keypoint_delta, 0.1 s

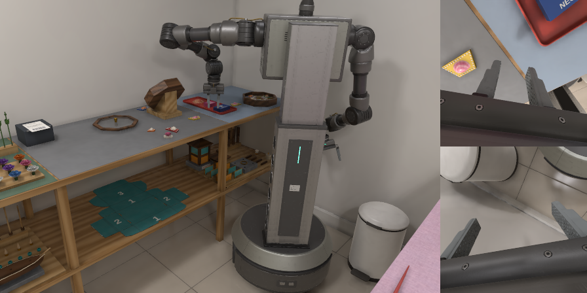R 663 888 1847, 30 90 -30, -93 35 11, 110. L -19 575 1859, 0 100 1, 100 0 -3, 39. Base. Camera 1423, 1 40 92, 100 -3 0

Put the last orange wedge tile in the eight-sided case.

R500500500 L457500452499500497499500500 B500500500
